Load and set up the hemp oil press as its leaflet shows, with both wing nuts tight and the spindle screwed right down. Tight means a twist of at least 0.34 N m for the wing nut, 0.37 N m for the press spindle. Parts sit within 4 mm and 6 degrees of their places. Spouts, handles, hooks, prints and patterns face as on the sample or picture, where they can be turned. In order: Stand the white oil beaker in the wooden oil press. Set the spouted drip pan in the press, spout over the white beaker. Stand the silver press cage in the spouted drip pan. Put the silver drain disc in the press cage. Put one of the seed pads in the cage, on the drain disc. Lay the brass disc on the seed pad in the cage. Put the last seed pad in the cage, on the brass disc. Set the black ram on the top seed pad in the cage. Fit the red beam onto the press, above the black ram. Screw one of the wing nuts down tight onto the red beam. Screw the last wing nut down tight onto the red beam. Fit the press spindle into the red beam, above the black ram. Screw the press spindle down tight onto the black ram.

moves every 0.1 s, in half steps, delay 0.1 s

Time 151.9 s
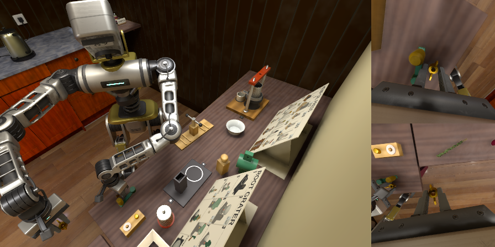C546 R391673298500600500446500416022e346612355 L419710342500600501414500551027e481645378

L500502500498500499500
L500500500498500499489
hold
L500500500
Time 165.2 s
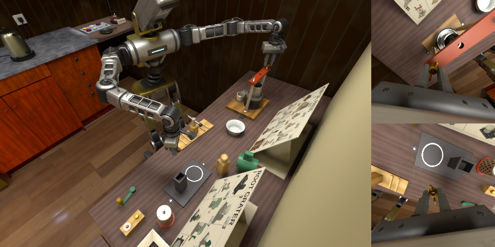C546 R483673373500600500487500401022e419611405 L617644504501600500400501505022e570608556

L500508500500512500500
L500510500500528500500
L499508501500544500500
L499504501500564500500
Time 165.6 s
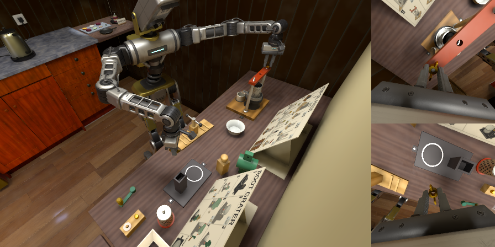C546 R483673373500600500487500401022e419611405 L617645504500600500401500517022e570608556

L500502500500580500500
L500502500500586500500
L500502500500588500500
L500502500500582500500e500494500
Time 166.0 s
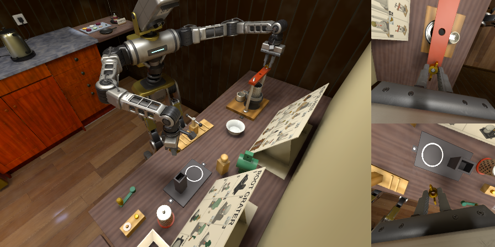C546 R483673373500600500487500401022e419611405 L617646504501600500431501573022e570609556

L500502500500568500500
L500502500500548500500
L500502500500530500500
L500502500500516500500
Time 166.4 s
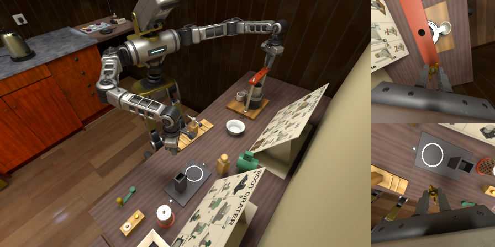C546 R483673373500600500487500401022e419611405 L617646504501600500470501595022e570608556

L500504500500506500536
hold
hold
L500500500500498500500
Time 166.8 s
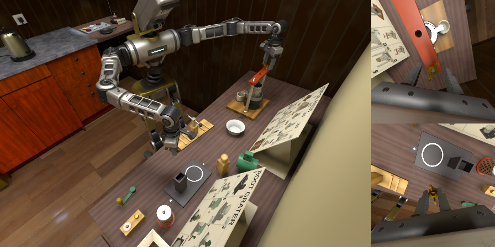C546 R483673373500600500487500401022e419611405 L617646504500600500475500597058e570608556

hold
hold
L510492498
L521484495501498501500
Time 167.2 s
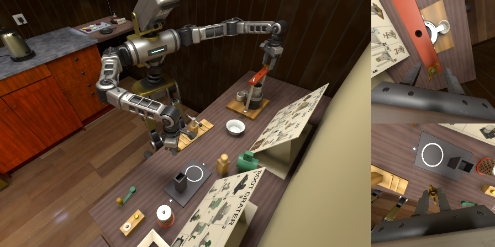C546 R483673373500600500487500401022e419611405 L618646504500600500474500597058e570608556

L540488483501490501500
L554498471500482500500
L539504460501478499500
L512502451501478499500
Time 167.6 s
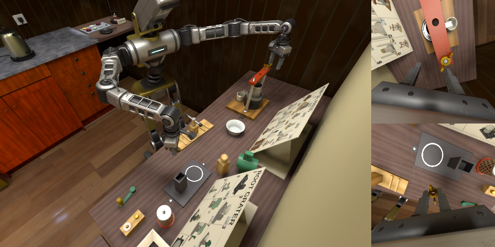C546 R483673373500600500487500401022e419611405 L627644500499600500465500594058e571606545

L481500453500478497500
L459500462499478499500
L449502488500478500500
L451500512500478500500
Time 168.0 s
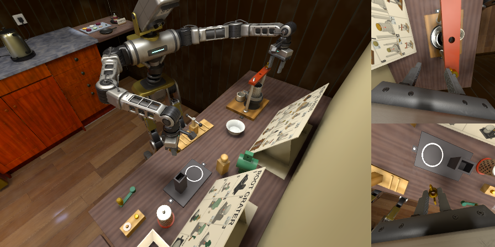C546 R483673373500600500487500401022e419611405 L621644491500600500450500587058e571606539

L470500538500478500500
L495500555499478501500
L524500560500478503500
L547500552501478501500
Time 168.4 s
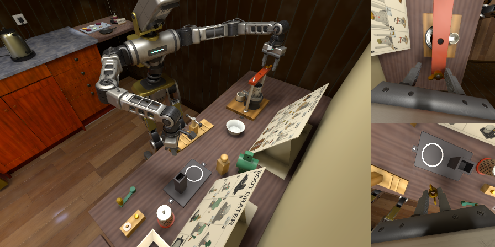C546 R483673373500600500487500401022e419611405 L617644500500600500436500577057e570608551

L559502527500478500500
L559502500500478500500
L541500473501478499500
L516500453501478499500
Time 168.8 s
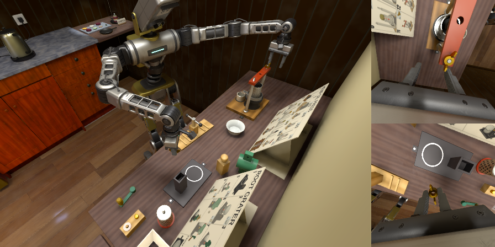C546 R483673373500600500487500401022e419611405 L629645504499600500424499565058e571606545

L491500448501478499500
L468500452501478499500
L455500475499478499500
L452500505499478499500
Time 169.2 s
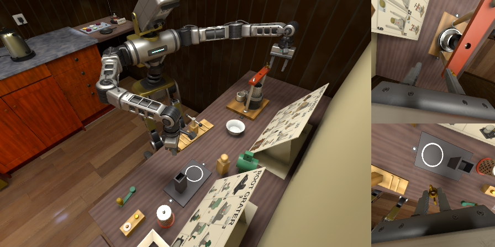C546 R483673373500600500487500401022e419611405 L626645493500600501414500551058e571606536

L462500538500478500500
L481500559500478503500
L508500568500478503500
L532500562500478500500
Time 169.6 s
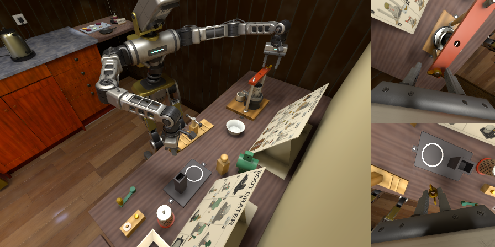C546 R483673373500600500487500401022e419611405 L620645502500600500407500536058e571608550

L548500539500478500500
L553502511500478500500
L541502476500478500500
L526502454501478499500
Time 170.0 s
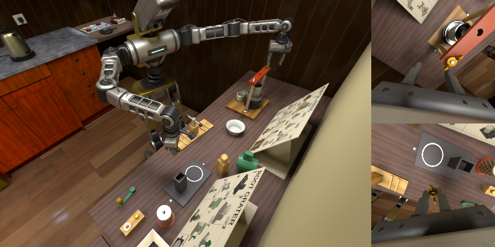C546 R483673373500600500487500401022e419611405 L630645509499600500402499519058e571607549

L502500445501478499500
L479500448501478499500
L460500469500480500500e500502527
L450500501500478500500
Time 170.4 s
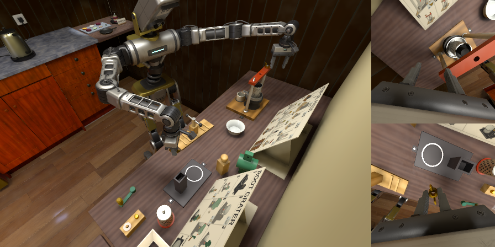C546 R483673373500600500487500401022e419611405 L628645498500600501400500502058e571606537

L455500534499478499500
L467500557500478500500
L490500567500478503500
L513500566500478503500
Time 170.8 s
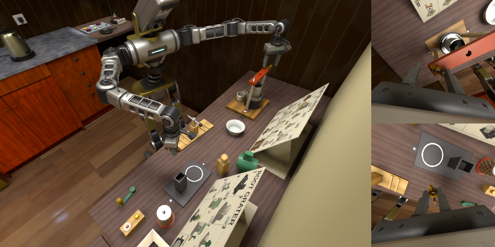C546 R483673373500600500487500401022e419611405 L620645506501600500401501485058e570608553

L534500545500478500500
L547502516500478500500
L546502483500478500500
L535502459501478499500
